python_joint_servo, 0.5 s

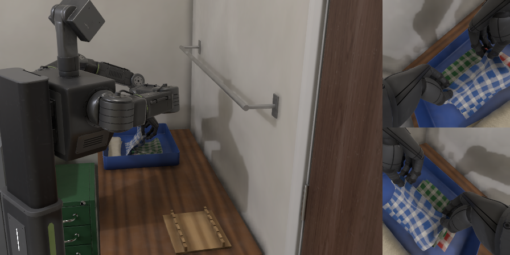R joints 84 -15 -100 59 72 -75 108, 510 191 95, -26 31 -91, 84 -40 -38, 2, tips 13 34 102, 17 48 104, 4 50 104, -10 46 102, -23 48 92. L joints 96 43 -119 66 120 -59 -24, 576 294 95, -39 11 -91, -70 60 38, 3, tips 14 -33 102, 17 -47 104, 3 -50 105, -11 -45 102, -23 -47 92. Torso joints 700. Base. Camera -683 -1242 781, 68 66 -33, 70 -71 2
right.servo_j([1.466, -0.254, -1.743, 1.029, 1.259, -1.306, 1.889])
right.gripper.move(0.002)
right.move_thumb(0.013, 0.034, 0.102)
right.move_index(0.017, 0.048, 0.104)
right.move_middle(0.004, 0.050, 0.104)
right.move_ring(-0.010, 0.046, 0.102)
right.move_little(-0.023, 0.048, 0.092)
left.servo_j([1.673, 0.755, -2.081, 1.145, 2.099, -1.024, -0.418])
left.gripper.move(0.003)
left.move_thumb(0.014, -0.033, 0.102)
left.move_index(0.017, -0.047, 0.104)
left.move_middle(0.003, -0.050, 0.105)
left.move_ring(-0.011, -0.045, 0.102)
left.move_little(-0.023, -0.047, 0.092)
torso.move(0.700)
base.move(0.000, 0.000, 0.000)

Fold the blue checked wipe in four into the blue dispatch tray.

right.servo_j([1.403, -0.246, -1.734, 0.883, 1.274, -1.242, 1.743])
right.gripper.move(0.000)
right.move_thumb(0.013, 0.035, 0.102)
right.move_index(0.017, 0.046, 0.104)
right.move_middle(0.004, 0.051, 0.104)
left.servo_j([1.558, 0.579, -2.039, 0.869, 2.144, -1.074, -0.496])
left.gripper.move(0.000)
left.move_thumb(0.014, -0.036, 0.101)
left.move_index(0.017, -0.046, 0.104)
left.move_ring(-0.011, -0.046, 0.102)
